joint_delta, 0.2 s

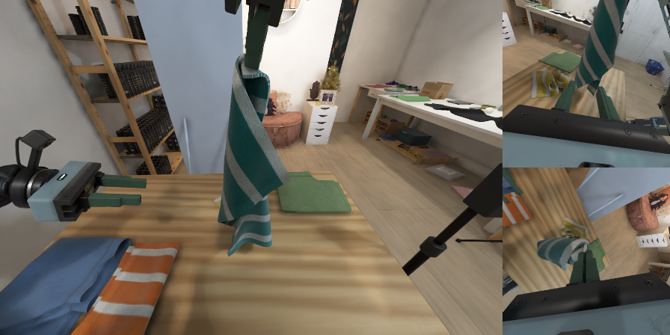R joints 154 15 -70 89 -91 104 -1, 484 -22 803, 61 10 -78, 77 -27 57, 2. L joints 99 77 -63 116 -36 46 -58, 474 214 575, 22 -92 -31, -97 -23 0, 40. Torso joints 386. Base. Head -3 34. Camera 210 -5 806, 82 -4 -57, -5 -100 0

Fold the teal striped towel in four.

R500500500500500500500498 L500501500501500500501500 B500500500 E501498
